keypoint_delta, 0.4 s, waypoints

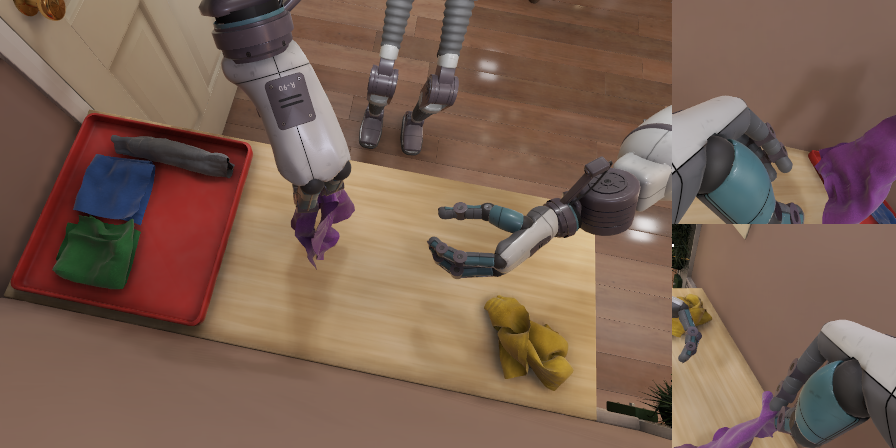R -14 413 181, 0 100 0, 36 0 -93, 0, tips 18 51 152, 30 64 154, 4 57 153. L 203 598 173, -88 34 34, 35 -1 94, 38, tips 22 -29 154, 30 -87 155, 5 -88 155. Base. Camera 765, 3 96 29, 100 -3 0

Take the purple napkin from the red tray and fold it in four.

R502500497496501497506501502t508532485i499478489m502492496 L499499500500502496503502504t500500500i500500500m500500500 B500500500
